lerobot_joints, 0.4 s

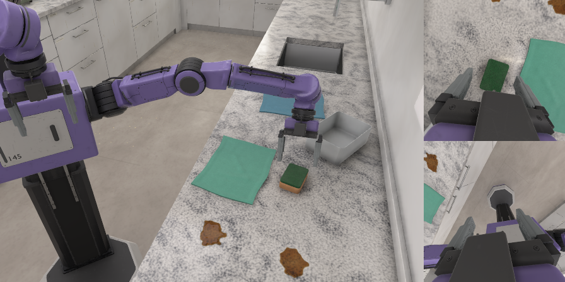R joints 141 2 90 70 87 137 -156, 352 70 336, 0 0 -100, 0 -100 0, 94. L joints 130 46 -36 35 64 -101 -79, 493 689 92, 37 -28 -89, -74 -67 -10, 94. Torso joints 768. Camera 1043 113 744, -70 36 -61, 46 89 0
{"right_j1.pos": 140.8, "right_j2.pos": 2.2, "right_j3.pos": 89.9, "right_j4.pos": 69.7, "right_j5.pos": 87.1, "right_j6.pos": 136.6, "right_j7.pos": -156.3, "right_grip.pos": 100, "left_j1.pos": 129.6, "left_j2.pos": 46.2, "left_j3.pos": -36.4, "left_j4.pos": 35.3, "left_j5.pos": 63.9, "left_j6.pos": -100.7, "left_j7.pos": -78.9, "left_grip.pos": 100, "t1.pos": 768.3}

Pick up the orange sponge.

{"right_j1.pos": 140.8, "right_j2.pos": 2.1, "right_j3.pos": 89.9, "right_j4.pos": 69.6, "right_j5.pos": 87.1, "right_j6.pos": 136.7, "right_j7.pos": -156.3, "right_grip.pos": 100, "left_j1.pos": 125.8, "left_j2.pos": 47.2, "left_j3.pos": -34.8, "left_j4.pos": 37.2, "left_j5.pos": 63.4, "left_j6.pos": -95.6, "left_j7.pos": -83.7, "left_grip.pos": 100, "t1.pos": 768.3}
